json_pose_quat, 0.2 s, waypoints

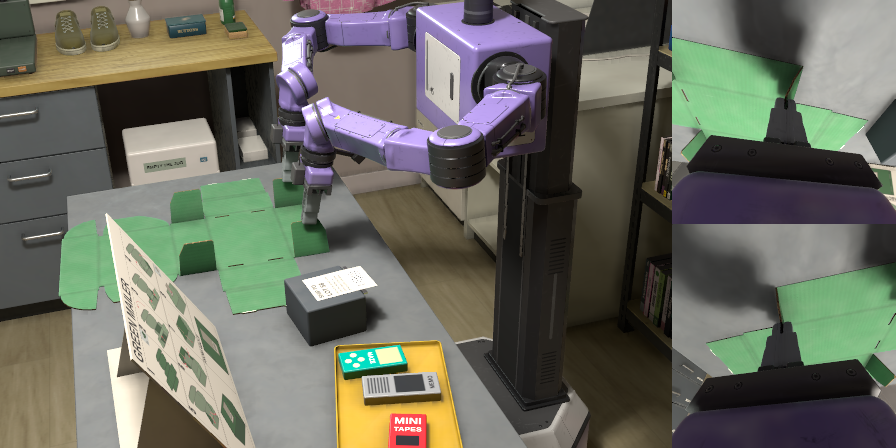R 459 -76 77, 17 5 -98, 2 100 6, 2. L 464 136 80, 18 -6 -98, 4 100 -6, 3. Base. Camera 807 1725 923, -21 -86 -47, -96 27 -5
{"right": {"position": [0.459, -0.076, 0.077], "rotation": [0.086, 0.014, 0.996, 0.027], "gripper": 0.002}, "left": {"position": [0.464, 0.136, 0.080], "rotation": [0.089, 0.015, 0.996, -0.029], "gripper": 0.003}, "base": [0.000, 0.000, 0.000]}

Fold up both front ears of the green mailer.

{"right": {"position": [0.464, -0.083, 0.072], "rotation": [0.087, 0.007, 0.996, 0.000], "gripper": 0.000}, "left": {"position": [0.468, 0.147, 0.073], "rotation": [0.088, 0.009, 0.996, -0.001], "gripper": 0.000}, "base": [0.000, 0.000, 0.001]}
